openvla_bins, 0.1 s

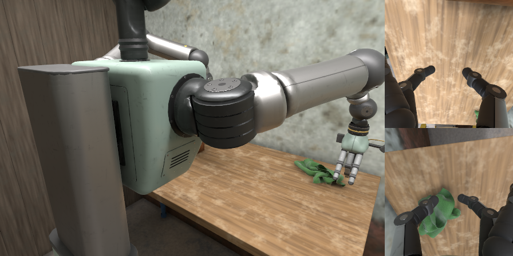R 570 156 876, 2 94 33, -67 26 -69, 34, tips 0 -28 144, 23 101 130, 0 24 146, -23 99 132. L 46 38 999, 2 95 32, 65 -26 71, 49, tips 0 34 145, 23 -103 129, 0 -33 146, -23 -101 131. Base. Camera 520, -2 -95 -32

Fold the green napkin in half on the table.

129 133 133 129 129 128 55 128 132 128 128 126 129 128 122 127 128 128 128 128 128 128 128 128 128 100 128 128 128 128 128 128 128 128 128 128 128 128 128 128 128
